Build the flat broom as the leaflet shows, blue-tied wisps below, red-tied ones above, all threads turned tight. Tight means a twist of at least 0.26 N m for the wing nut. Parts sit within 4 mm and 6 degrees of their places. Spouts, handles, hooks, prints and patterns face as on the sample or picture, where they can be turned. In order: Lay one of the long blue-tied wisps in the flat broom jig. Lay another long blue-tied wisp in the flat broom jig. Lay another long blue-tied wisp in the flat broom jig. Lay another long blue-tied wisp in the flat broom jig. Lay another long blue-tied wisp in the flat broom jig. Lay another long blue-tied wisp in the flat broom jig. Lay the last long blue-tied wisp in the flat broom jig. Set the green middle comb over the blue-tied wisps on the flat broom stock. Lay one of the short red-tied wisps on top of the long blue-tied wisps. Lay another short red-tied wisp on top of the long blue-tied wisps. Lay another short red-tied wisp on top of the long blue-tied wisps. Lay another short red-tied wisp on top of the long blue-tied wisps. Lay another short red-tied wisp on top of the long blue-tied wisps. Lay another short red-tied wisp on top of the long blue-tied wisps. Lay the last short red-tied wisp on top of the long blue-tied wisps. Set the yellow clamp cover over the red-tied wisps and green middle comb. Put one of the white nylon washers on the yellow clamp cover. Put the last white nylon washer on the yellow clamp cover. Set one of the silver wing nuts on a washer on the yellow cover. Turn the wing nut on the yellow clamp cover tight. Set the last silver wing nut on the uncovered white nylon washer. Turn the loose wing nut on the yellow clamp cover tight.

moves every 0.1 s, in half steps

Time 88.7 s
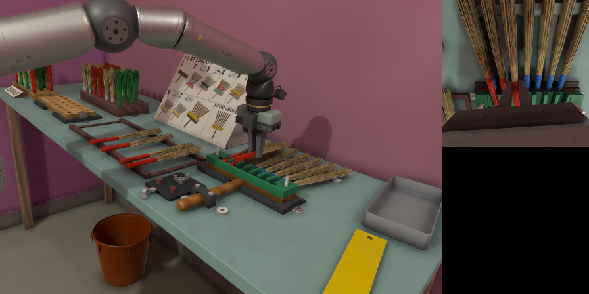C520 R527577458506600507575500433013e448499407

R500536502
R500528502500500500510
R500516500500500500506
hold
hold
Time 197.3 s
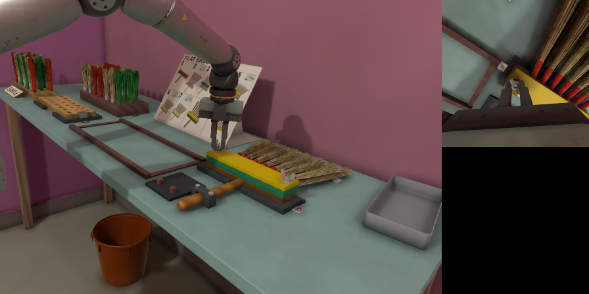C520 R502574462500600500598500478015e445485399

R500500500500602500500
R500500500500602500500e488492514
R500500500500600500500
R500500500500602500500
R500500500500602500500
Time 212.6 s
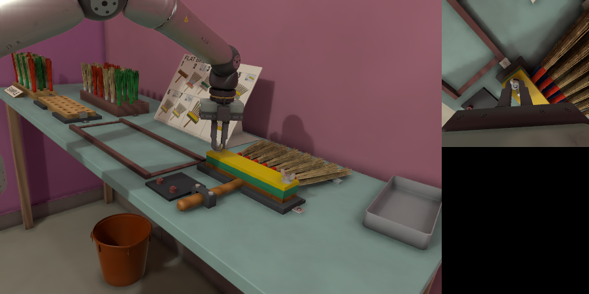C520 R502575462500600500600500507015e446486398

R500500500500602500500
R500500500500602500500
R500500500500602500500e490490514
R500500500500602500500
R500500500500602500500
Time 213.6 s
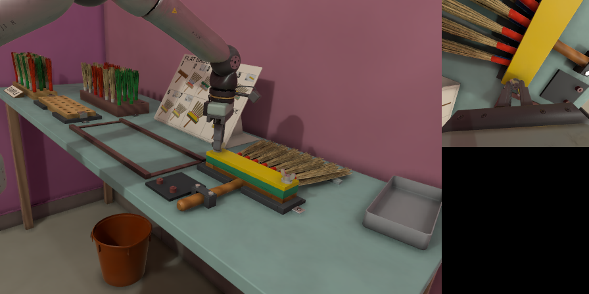C520 R502575462500600500467500406015e438481409

R500500500500602500500e488498516
R500500500500602500500
R500500500500604500500
R500500500500604500500
R500500500498580500500
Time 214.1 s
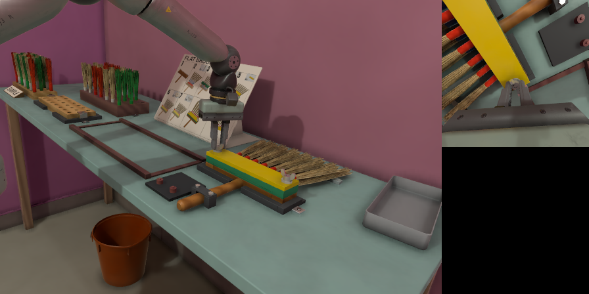C520 R502575463500600500404500473015e434480414

R500500500498538500500
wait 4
R500502500
R500502498500504500500
hold
hold
R500502500500504500532
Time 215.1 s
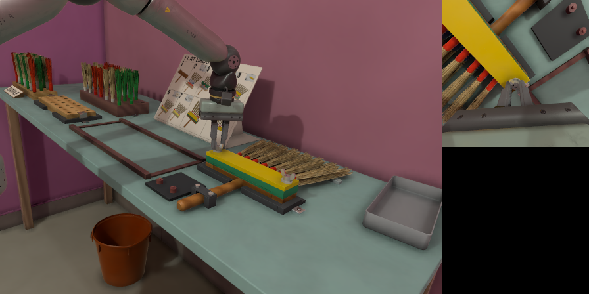C520 R502575463500600500402500481015e433480415

hold
R500502500
hold
R500488500
R498468498
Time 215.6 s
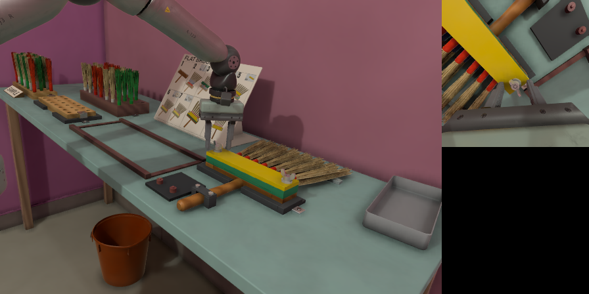C520 R502574462500600500402500483047e433480415

R493442493
R488420488
R481410481500500500540
R474410476500500500540
R474424476500500500540
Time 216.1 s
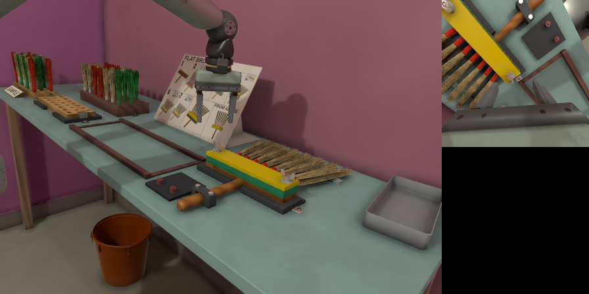C520 R497553458500600500402500483086e425467410

R481446481500500500524
R490470487
R495488495
hold
hold
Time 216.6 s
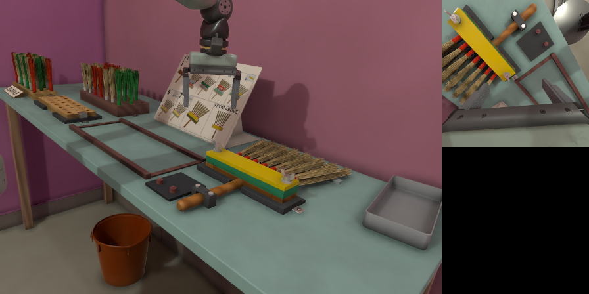C520 R494545455501600500402501483110e421462407

hold
hold
hold
hold
hold
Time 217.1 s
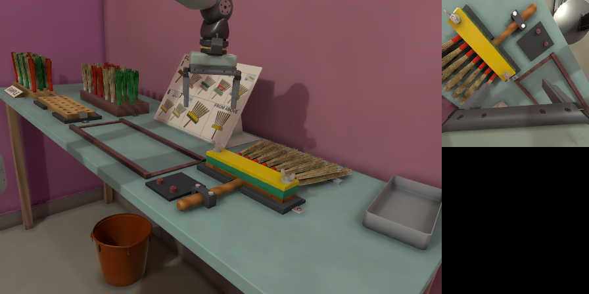C520 R494545455500600500402500483110e421462407

hold
hold
hold
hold
hold
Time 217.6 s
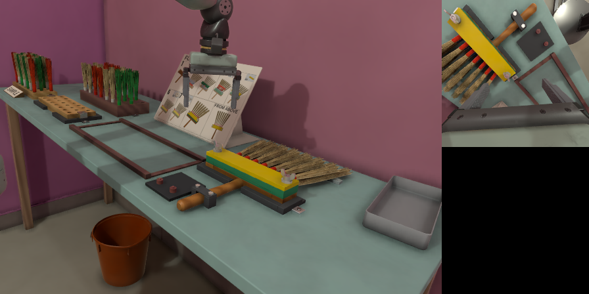C520 R494545455500600500402500483110e421462407

done
